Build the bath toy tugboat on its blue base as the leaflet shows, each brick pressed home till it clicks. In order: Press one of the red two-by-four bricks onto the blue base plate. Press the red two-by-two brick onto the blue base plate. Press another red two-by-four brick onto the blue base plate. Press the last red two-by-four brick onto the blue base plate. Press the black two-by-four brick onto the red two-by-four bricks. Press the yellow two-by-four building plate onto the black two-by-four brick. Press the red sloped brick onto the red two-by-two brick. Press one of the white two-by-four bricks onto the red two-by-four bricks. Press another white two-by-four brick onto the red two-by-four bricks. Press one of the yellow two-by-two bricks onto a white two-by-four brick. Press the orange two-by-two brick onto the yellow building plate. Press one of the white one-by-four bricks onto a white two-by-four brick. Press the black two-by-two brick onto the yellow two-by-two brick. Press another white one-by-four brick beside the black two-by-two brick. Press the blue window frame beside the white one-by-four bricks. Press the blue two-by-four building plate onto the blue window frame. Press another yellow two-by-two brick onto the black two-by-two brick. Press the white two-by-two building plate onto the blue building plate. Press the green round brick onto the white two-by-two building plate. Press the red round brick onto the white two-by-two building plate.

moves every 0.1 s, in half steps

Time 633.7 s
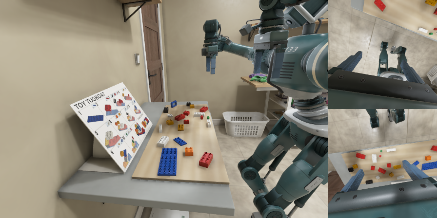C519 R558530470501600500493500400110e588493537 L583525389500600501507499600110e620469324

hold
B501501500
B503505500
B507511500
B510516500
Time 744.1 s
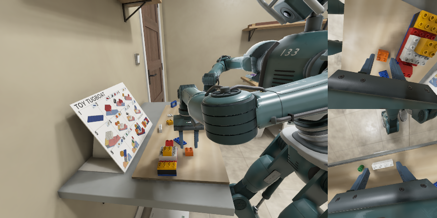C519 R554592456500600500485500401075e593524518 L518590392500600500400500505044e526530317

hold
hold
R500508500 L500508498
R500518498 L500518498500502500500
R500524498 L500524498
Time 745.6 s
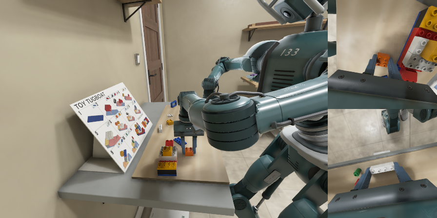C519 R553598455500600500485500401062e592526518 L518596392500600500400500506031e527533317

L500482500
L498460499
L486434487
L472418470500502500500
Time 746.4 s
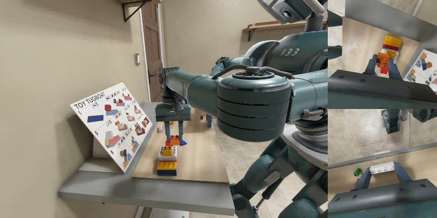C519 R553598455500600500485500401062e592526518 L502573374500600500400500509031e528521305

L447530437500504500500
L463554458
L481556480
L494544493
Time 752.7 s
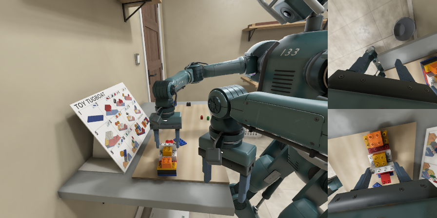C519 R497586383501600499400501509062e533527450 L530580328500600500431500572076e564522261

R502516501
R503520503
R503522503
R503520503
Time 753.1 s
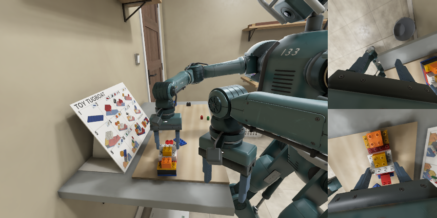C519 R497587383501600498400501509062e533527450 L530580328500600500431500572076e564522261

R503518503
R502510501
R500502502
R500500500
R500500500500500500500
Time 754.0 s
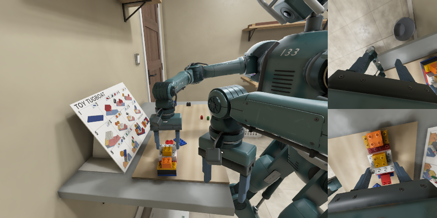C519 R497587383501600499400501509064e533527450 L530580328500600500431500572076e564522261

hold
hold
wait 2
R500494500
R500488502
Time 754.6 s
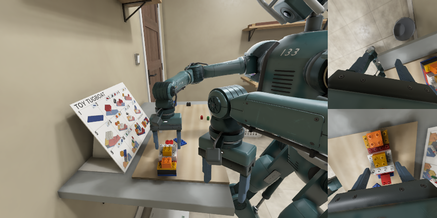C519 R497586383501600499400501509071e533527450 L530580328500600500431500572076e564522261

R501476504500502500500
R502468508500506500472
R507464527500514500500
R512464551500528498500
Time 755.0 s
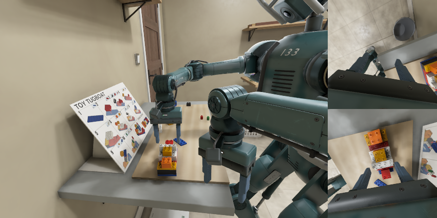C519 R498580386501600499401501514063e533524453 L530580328500600500431500572076e564522261

R519466578500544498500
R525472601502556500500
R530482620502568500500
R534492632500576498500
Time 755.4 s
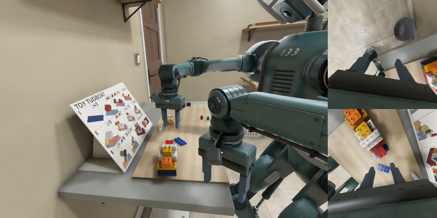C519 R503574406500600499414501552043e539522473 L530580328500600500431500572076e564522261

R536498637500578498500
R536500637501578498500
R536500637501578498500
R534502638501578498500
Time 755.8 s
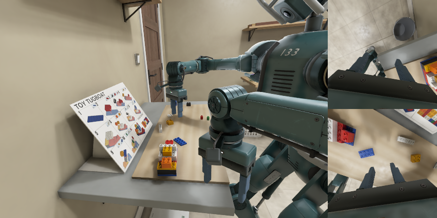C519 R510573436500600499458501591043e555522498 L530580328500600500431500572076e564522261

R533502636501578498500
R533502636502578500500
R534500638500578500500e603488559
R533502636500578500500
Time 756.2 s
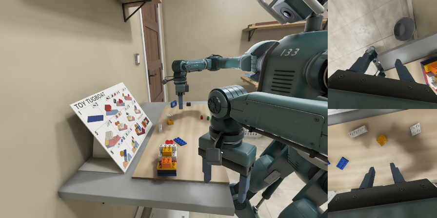C519 R518574466500600499515501599043e577521513 L530580328500600500431500572076e564523261

R533506636502578500500
R535514635501576498500
R534522638500576498500
R533530636500576500500
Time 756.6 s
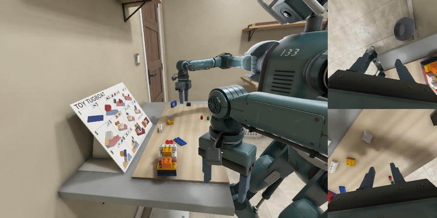C519 R525576496500600499568501574043e597521519 L530580328500600500431500572076e564523261

R533536636502578500500
R533538636502578500500
R532538632502574500500
R533538628502572500500
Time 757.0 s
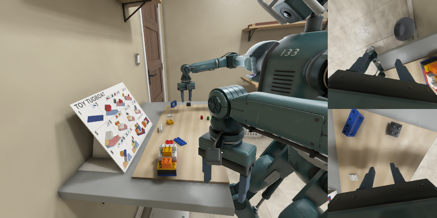C519 R532584525500600499597500524043e607520520 L530580328500600500431500572076e564523261

R529534610502562500500
R521530587500548500500
R512522559500532502500
R506514533502520501500
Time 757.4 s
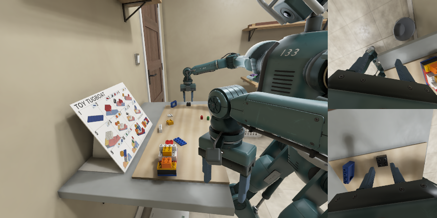C519 R537591545500600499599500486043e607521520 L530580328500600500431500572076e564523261

R502506516502510500500
hold
hold
hold
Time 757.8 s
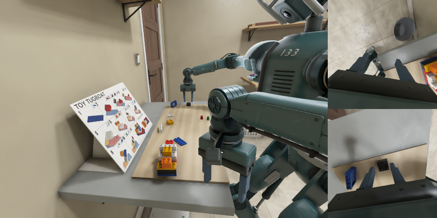C519 R538592547500600500598500482043e606521520 L530580328500600500431500572076e564523261

hold
R501508498
R503518497
R501524498
R500524500
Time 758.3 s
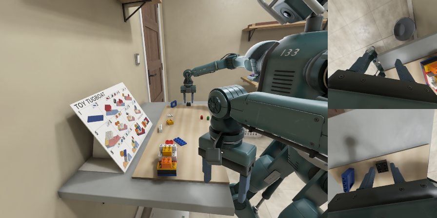C519 R538595546500600500598500482043e606522520 L530580328500600500431500572076e564523261

R500520500
R500512500500500500476
hold
hold
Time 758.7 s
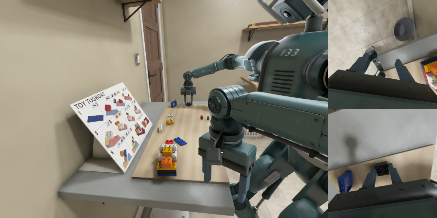C519 R538598546500600500598500482031e606522520 L530580328500600500431500572076e564523261

R500500498
hold
R500500500
hold
hold
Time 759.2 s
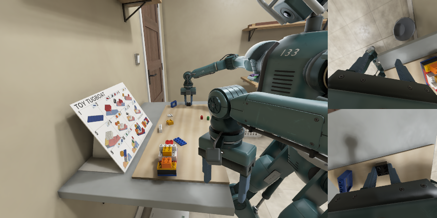C519 R538598546500600500598500482030e606522520 L530580328500600500431500572076e564523261

R497492488500496500500
R493482473500492500500
R488468449500486500500
R482456426500480500500
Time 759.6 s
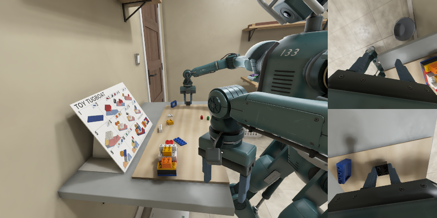C519 R536593538500600500599500490030e607521520 L530580328500600500431500572076e564523261

R475448399500472500500
R470444380500466500500
R468442368500464500500
R467444364498462499500e460494497 Le500500498
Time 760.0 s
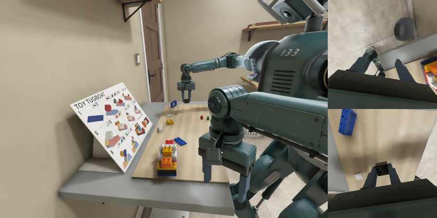C519 R530581512499600501599500515030e606521520 L530580328500600500431500572076e564523261

R467454364498462499500e446496497
R466466362500462500500e432498490 Le500492498
R466482362500462500500
R467492364498462499500
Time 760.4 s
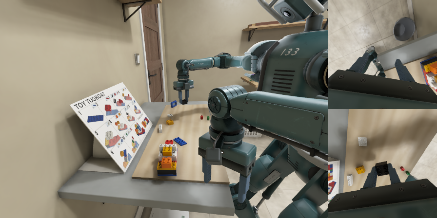C519 R522574482500600501590500543030e592520518 L530580328500600500431500572076e564522261

R467498364498462499500
R467500364500462500500
R467500364500462500500e396502447
R467500364498462500500e398496436
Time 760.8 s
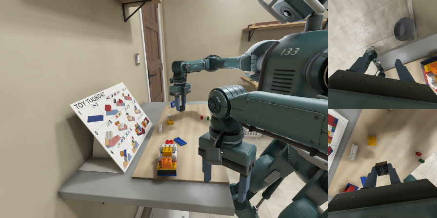C519 R515574453501600501574499567030e570522509 L530580328500600500431500572076e564521261

R465500365498462500500
R467502366500462500500
R467502364500462502500
R467504364499462502500
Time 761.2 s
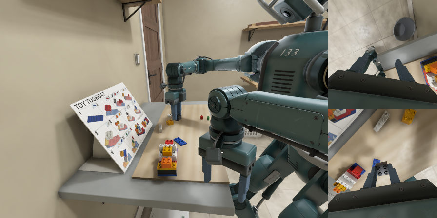C519 R508574423500600501552499585030e549522491 L530580328500600500431500572076e564522261

R467506364498462500500
R467510364500462500500
R465510366500464500500
R467510374499466502500
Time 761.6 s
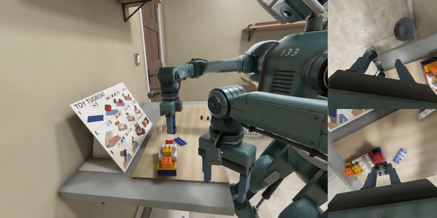C519 R501576394501600501527499596030e535523465 L530580328500600500431500572076e564522261

R473510391499470502500
R479510413499474502500
R484506442498482500500
R489504466500490500500
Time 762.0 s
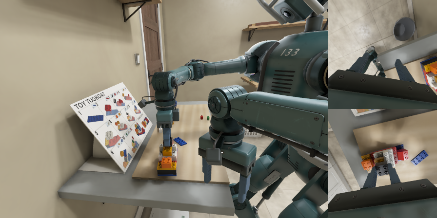C519 R497578377500600500510500599030e532523445 L530580328500600500431500572076e564522261

R494502485
hold
hold
hold
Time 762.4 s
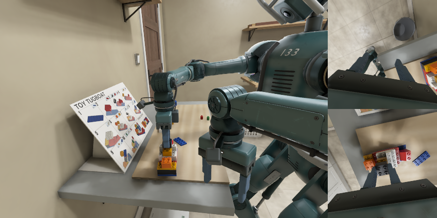C519 R497578376500600500510500600030e532523443 L530580328500600500431500572076e564522261

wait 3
R499504502498500500500
R497508503
R499510502
R500512500500498500500
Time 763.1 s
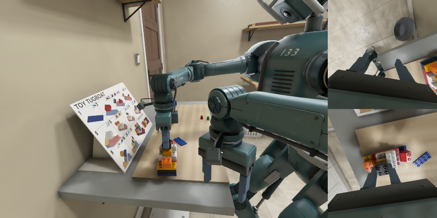C519 R497579377500600499510501600030e532524443 L530580328500600500431500572076e564522261

R500510500
R500508500
R500510500
R500514502
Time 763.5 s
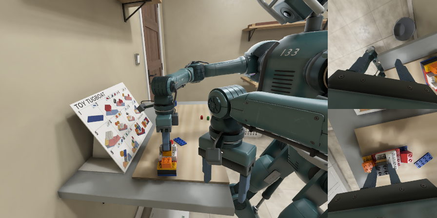C519 R497581377500600499509501600030e532525443 L530580328500600500431500572076e564522261

R502518501
R502522501502500500500
R502520501
R502518501
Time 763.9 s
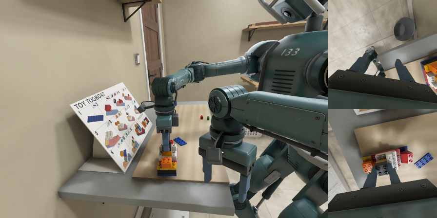C519 R497582377499600500509500600030e533525443 L530580328500600500431500572076e564522261

R500510502
R500502500
R500500500500500500500
hold
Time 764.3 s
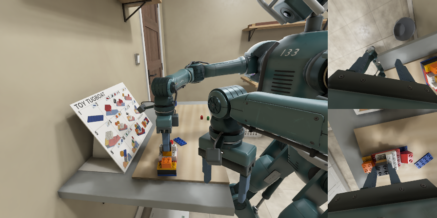C519 R497582377500600500509500600030e532525443 L530580328500600500431500572076e564522261

hold
R500500500500500500510
R500500500500500500509
hold
hold
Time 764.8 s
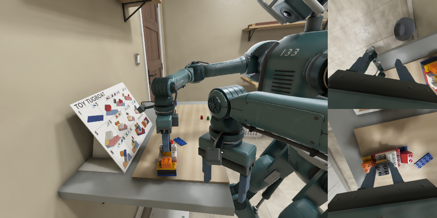C519 R497582377500600500509500600039e532525443 L530580328500600500431500572076e564522261

hold
hold
R500484500
R500466502
R499450513
